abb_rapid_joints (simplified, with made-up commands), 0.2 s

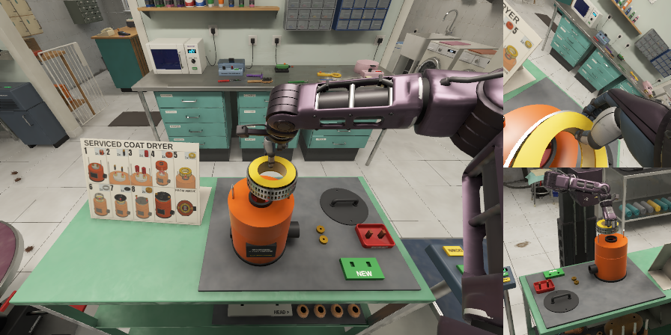R joints 118 34 -113 106 77 -69 79, 534 -89 320, -7 -1 -100, 99 -8 -7, 16, tips 12 23 104, 20 52 105, 5 52 105, -9 36 47, -18 35 43. Torso joints 744. Base. Camera 135 -8 653, 75 -6 -66, -8 -100 0
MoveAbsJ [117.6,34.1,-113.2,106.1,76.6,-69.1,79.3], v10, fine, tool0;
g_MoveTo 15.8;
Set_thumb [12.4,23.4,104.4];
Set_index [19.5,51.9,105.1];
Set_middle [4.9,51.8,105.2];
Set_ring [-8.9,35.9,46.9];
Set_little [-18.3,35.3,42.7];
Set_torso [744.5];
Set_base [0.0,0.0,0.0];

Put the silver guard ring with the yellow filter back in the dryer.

MoveAbsJ [116.4,30.6,-113.1,104.8,76.0,-68.9,82.0], v150, fine, tool0;
g_MoveTo 0.9;
Set_thumb [14.1,46.2,96.5];
Set_index [17.7,41.7,101.1];
Set_middle [4.8,42.1,101.0];
Set_ring [-8.6,35.7,46.9];
Set_little [-17.7,34.5,42.8];
